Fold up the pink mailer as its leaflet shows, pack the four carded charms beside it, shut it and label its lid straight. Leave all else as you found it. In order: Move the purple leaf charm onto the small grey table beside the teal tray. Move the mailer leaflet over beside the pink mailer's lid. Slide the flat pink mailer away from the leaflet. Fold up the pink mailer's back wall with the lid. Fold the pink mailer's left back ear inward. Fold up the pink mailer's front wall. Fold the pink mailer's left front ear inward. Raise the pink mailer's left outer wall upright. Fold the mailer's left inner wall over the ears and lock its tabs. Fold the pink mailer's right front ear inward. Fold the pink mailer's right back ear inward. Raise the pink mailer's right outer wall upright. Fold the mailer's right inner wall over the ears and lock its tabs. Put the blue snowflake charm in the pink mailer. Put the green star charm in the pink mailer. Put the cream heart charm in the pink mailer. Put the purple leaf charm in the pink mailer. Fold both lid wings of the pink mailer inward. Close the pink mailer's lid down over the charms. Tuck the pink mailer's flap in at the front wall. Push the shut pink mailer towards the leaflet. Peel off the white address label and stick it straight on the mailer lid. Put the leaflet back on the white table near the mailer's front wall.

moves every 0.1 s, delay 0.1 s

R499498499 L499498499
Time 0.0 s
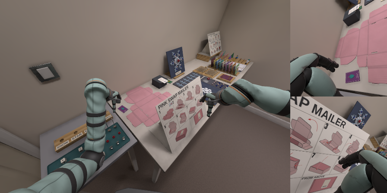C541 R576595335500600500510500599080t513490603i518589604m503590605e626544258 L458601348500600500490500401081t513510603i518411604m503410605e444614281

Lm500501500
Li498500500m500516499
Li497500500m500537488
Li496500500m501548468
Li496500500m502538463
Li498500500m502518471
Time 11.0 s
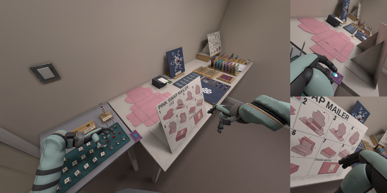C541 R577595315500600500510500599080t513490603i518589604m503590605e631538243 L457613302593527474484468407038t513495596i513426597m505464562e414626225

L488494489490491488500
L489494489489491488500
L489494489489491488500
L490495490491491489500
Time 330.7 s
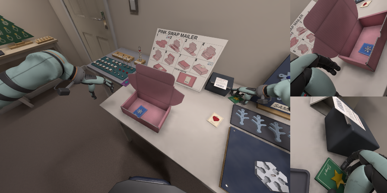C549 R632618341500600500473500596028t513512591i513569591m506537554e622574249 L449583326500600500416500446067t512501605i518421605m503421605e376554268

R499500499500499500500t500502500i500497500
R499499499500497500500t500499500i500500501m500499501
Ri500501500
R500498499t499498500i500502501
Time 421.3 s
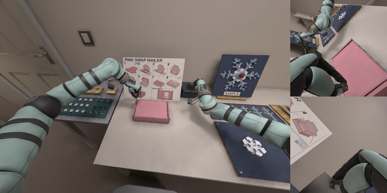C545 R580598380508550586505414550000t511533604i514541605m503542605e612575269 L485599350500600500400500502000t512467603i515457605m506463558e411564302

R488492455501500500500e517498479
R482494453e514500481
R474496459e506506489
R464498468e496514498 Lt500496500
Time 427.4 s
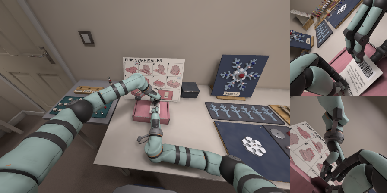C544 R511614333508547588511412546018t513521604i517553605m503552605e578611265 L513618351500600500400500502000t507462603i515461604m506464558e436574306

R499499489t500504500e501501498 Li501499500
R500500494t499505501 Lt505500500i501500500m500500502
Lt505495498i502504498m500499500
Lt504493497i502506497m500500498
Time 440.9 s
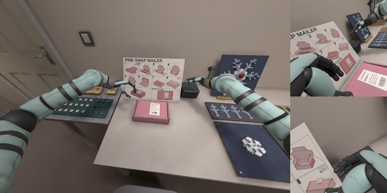C545 R565592377416538538551536578032t512517605i517562605m503562605e611574271 L479594352553581475439516422033t513483604i518438605m504438605e393569290

L485496510491486493500
L485497512491485493500
L487497514492485493500
L487498515492485493500
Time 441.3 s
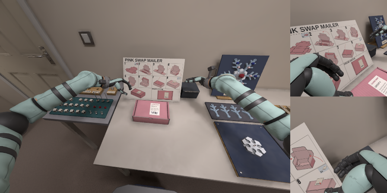C545 R565592377416538538551536578032t512517605i517562605m503562605e611574271 L472593357566571478459509409033t513483604i518438605m504438605e390568287

L488499516492485493500
L489499517492485493500
L489498517492486494500
L489498517492486494500
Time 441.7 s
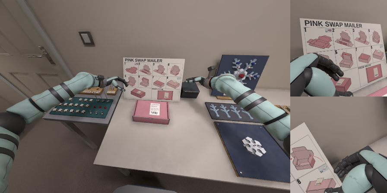C545 R565592377416538538551536578032t512517605i517562605m503562605e611574271 L467592365578561486482500402033t513483604i518438605m504438605e389567286

L489499517492485493500
L488499518492485493500
L489499518492485493500
L490499517492485493500
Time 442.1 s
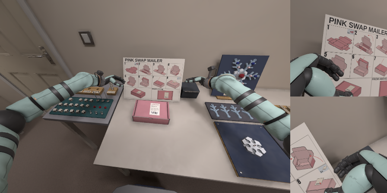C545 R565592377416538538551536578032t512517605i517562605m503562605e611574271 L462592374586551496503488401033t513483604i518438605m504438605e390565287

L489499517492485494500
L489498517492485494500
L490498517491485493500e507490509
L490498517492486493500
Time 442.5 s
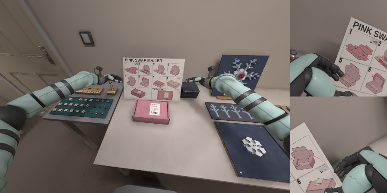C545 R565592377416538538551536578032t512517605i517562605m503562605e611574270 L458592383590543510523474406033t513483604i518438605m504438605e391563289

L492498512495490496500
L497498504498495499500
hold
L500498498500500500500
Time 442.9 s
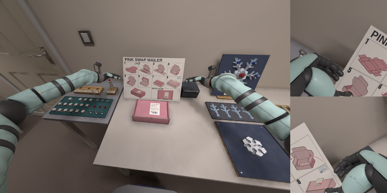C545 R565592377416538538551536578032t512517605i517562605m503562605e611574270 L455591388590538521535464413033t513483604i518438605m504438605e393559291

L500499498
hold
hold
hold
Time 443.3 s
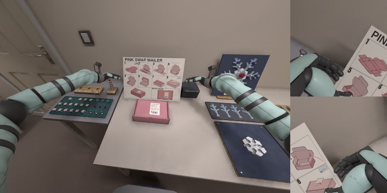C545 R565592377416538538551536578032t512517605i517562605m503562605e611574270 L455592388590537520534464413033t513483604i518438605m504438605e393559291

L501498498
L502497497
hold
hold
R501498511 L502498511
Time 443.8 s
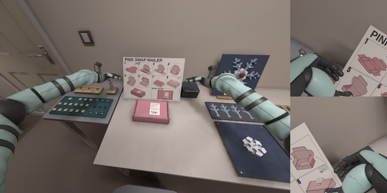C545 R565592377416538538551536578032t512517605i517562605m503562605e611574270 L455591388590538520534464413033t513483604i518438605m504438605e393559291

R502498524 L503498524
R501499528 L504500528
R501499527 L504500526
R500498522501501501500 L505498522500499499500
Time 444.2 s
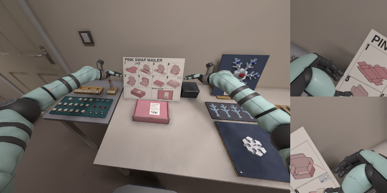C545 R566592385415538537551536578032t512517605i517562605m503562605e605573277 L456591397591538520534464413033t513483604i518438605m504438605e401562296

R498499517501501502500 L506499516500499498500
R493502508501501505500 L509502506500499495500
R488506501500501509500 L512506498499499492500
R487507497500501510500 L512507495499499490500
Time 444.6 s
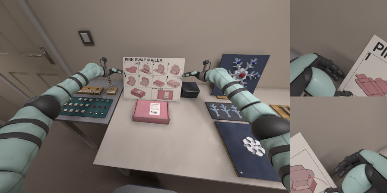C545 R565593393414534538550537578032t512517605i517562605m503562605e596573283 L459592404592534520533462413033t513483604i518438605m504438605e411565301

R489507496501501509500 L511506494499499490500
R489505496501500509500 L511506493499500491500
R490504495501500509500 L510505493499500492500
R494502496 L506501495
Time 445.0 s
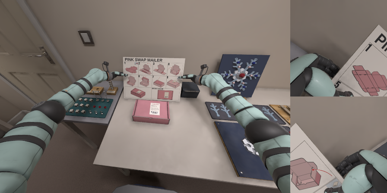C545 R559596393410521539544544578032t512517605i517562605m503562605e593578283 L464596402596521520527456415033t513483604i518438605m504438605e413571300

L502499497500500498500
R499498498
hold
hold
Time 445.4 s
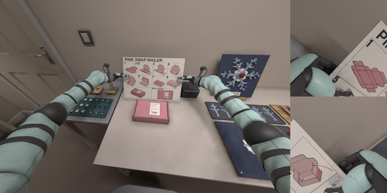C545 R558597392410517539542545578032t512517605i517562605m503562605e593580282 L465597402597516520525454415033t513483604i518438605m504438605e413573300

hold
R501497498
R501496497
hold
hold
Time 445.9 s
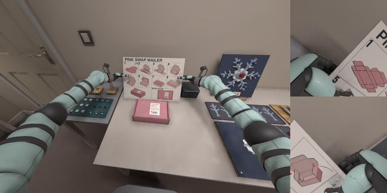C545 R558596392410517539543545578032t512517605i517562605m503562605e593580282 L465596402597516520525454415033t513483604i518438605m504438605e413573300

Rt500503500i500499500m500498500 Lt500499500i500502500m500502500
Rt500506500i500496500m500495500 Lt500495500i500505500m500505500
Li500505500
Rt500505500i500496500m500495500 Li500505500m500505500
Rt500505500i500496500m500495500 Lt500496500i500505500m500505500
Rt500504500i500496500m500495500 Lt500496500i500505500m500505500
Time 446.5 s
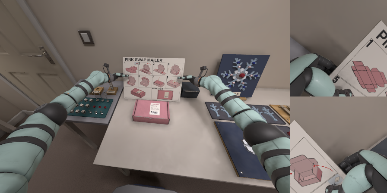C545 R558596392410517539543545578023t513522605i517558605m503557605e593580282 L465596402597516520525454415023t513479604i518443605m504443605e413573300

Rt500504500i500496500m500495500 Li500505500m500505500
Rt500505500i500495500m500495500 Lt500496500i500505500m500505500
Rt500505500m500495500 Lt500496500i500505500m500505500
Rt500505500i500495500m500495500 Lt500496500i500506500m500505500
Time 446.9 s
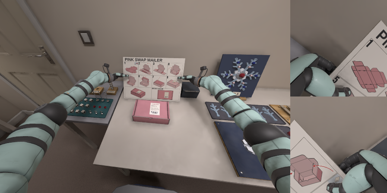C545 R558596392410517539542545578013t513527605i517553605m503552605e593580282 L465596402597516520525454415014t513475604i518449605m504448605e413573300

Rt500505500i500495500m500495500 Lt500496500i500506500m500505500
Rt500505500i500495500m500499500 Lt500496500i500506500m500505500
Rt500505500i500495500 Lt500496500i500505499m500505500
Rt500502500i500495500 Lt500496500i500501499m500504500
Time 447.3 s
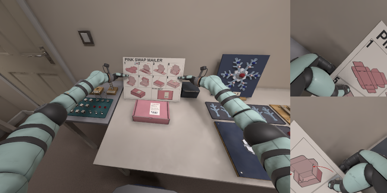C545 R558596392410517539542545578002t513533605i517547606m503547606e593580282 L465597402597516520525454415003t513470605i518455606m504455606e413573300

Rt500506498i500496499m501497499 Lt500497499i500504499m500501499
Rt501514494i500491496m501494498 Lt501489496i499508497m500503498
Rt503522490i499486493m501492497 Lt502482492i498514494m500506496
Rt503522490 Lt503479491i498515493m500506496
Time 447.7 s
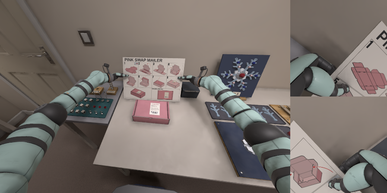C545 R558596392410517539542545578000t513534605i518546606m504546605e593580282 L465596402597516520525454415001t513470605i518456606m504456605e413573300

Ri499486493m500492496 Lt503479491m500506497
Li501514494
hold
hold
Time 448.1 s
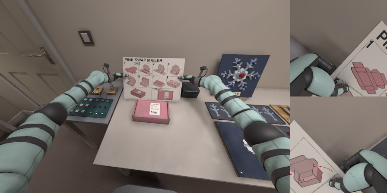C545 R558596392410517539542545578000t513535604i519545605m504546605e593580282 L465597402597516520525454415000t513468604i519458605m503458605e413573300

hold
hold
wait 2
R500492498 L499492498
R499485498 L498485497
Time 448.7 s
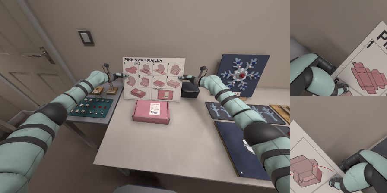C545 R558596392410517539542546578000t513535604i519545605m504546605e593580282 L465596401597516519525454415000t513469604i518458605m503458605e413573300

R498476497 L498476497
R499470496 L498470497
R500466496 L499467496
R500466496 L499466496e495479502
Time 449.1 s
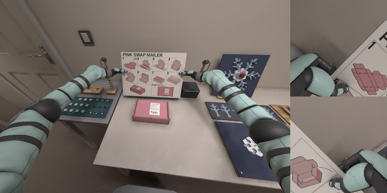C545 R557586392410517539542545578000t513535604i519545605m504546605e596576282 L465586401597516520525454415000t513469604i518459605m503457605e410568300

R500467492 L499466493
R500468487 L499468487
R501476474e523490486 L500476475
R502486462 L501485463
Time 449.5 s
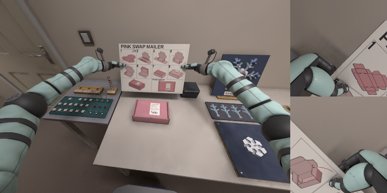C545 R557573388410517539543545578000t513535604i519545605m504546605e601570281 L465573397597516520525454415000t513469604i518459605m503457605e404559298

R502493455500500501500 L502493456
R502497454 L502497454
R502499454 L502498455
R502499455t504520491m500491496 L502499456
